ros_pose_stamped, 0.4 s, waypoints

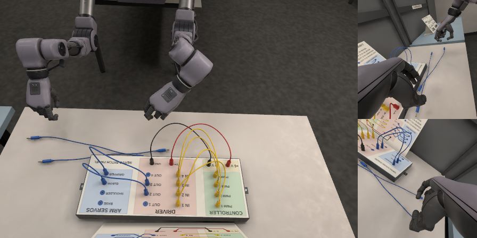R 695 -241 140, -7 7 -99, 100 5 -6, 16, tips 15 25 109, 23 68 110, 5 44 75, -11 40 66, -27 37 60. L 705 115 184, -16 -23 -96, -70 72 -6, 36, tips 15 -21 125, 23 -71 125, 5 -72 125, -11 -40 66, -27 -38 60. Base. Camera 1241 177 839, -61 2 -79, -1 100 4
right_pose: {position: {x: 0.6948, y: -0.2410, z: 0.1404}, orientation: {x: -0.690, y: -0.722, z: -0.003, w: 0.050}}
right_gripper: {position: 0.0161}
right_thumb: {thumb_x: 0.0152, thumb_y: 0.0248, thumb_z: 0.1087}
right_index: {index_x: 0.0228, index_y: 0.0681, index_z: 0.1098}
right_middle: {middle_x: 0.0050, middle_y: 0.0437, middle_z: 0.0747}
right_ring: {ring_x: -0.0113, ring_y: 0.0399, ring_z: 0.0662}
right_little: {little_x: -0.0270, little_y: 0.0375, little_z: 0.0598}
left_pose: {position: {x: 0.7046, y: 0.1153, z: 0.1839}, orientation: {x: 0.368, y: -0.919, z: 0.079, w: 0.120}}
left_gripper: {position: 0.0357}
left_thumb: {thumb_x: 0.0150, thumb_y: -0.0206, thumb_z: 0.1246}
left_index: {index_x: 0.0226, index_y: -0.0710, index_z: 0.1254}
left_middle: {middle_x: 0.0050, middle_y: -0.0716, middle_z: 0.1251}
left_ring: {ring_x: -0.0113, ring_y: -0.0401, ring_z: 0.0663}
left_little: {little_x: -0.0271, little_y: -0.0377, little_z: 0.0595}
base: {forward: 0.0000, left: 0.0000, turn_left: 0.000}

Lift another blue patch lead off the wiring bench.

right_pose: {position: {x: 0.7034, y: -0.3275, z: 0.0958}, orientation: {x: -0.742, y: -0.670, z: 0.001, w: -0.009}}
right_gripper: {position: 0.0135}
right_thumb: {thumb_x: 0.0157, thumb_y: 0.0266, thumb_z: 0.1072}
right_index: {index_x: 0.0226, index_y: 0.0630, index_z: 0.1082}
right_middle: {middle_x: 0.0050, middle_y: 0.0437, middle_z: 0.0737}
right_ring: {ring_x: -0.0112, ring_y: 0.0399, ring_z: 0.0652}
right_little: {little_x: -0.0267, little_y: 0.0375, little_z: 0.0597}
left_pose: {position: {x: 0.6973, y: 0.0991, z: 0.1349}, orientation: {x: 0.362, y: -0.921, z: 0.071, w: 0.127}}
left_gripper: {position: 0.0156}
left_thumb: {thumb_x: 0.0159, thumb_y: -0.0306, thumb_z: 0.1226}
left_index: {index_x: 0.0223, index_y: -0.0662, index_z: 0.1243}
left_middle: {middle_x: 0.0050, middle_y: -0.0658, middle_z: 0.1240}
left_ring: {ring_x: -0.0113, ring_y: -0.0401, ring_z: 0.0642}
left_little: {little_x: -0.0271, little_y: -0.0376, little_z: 0.0578}
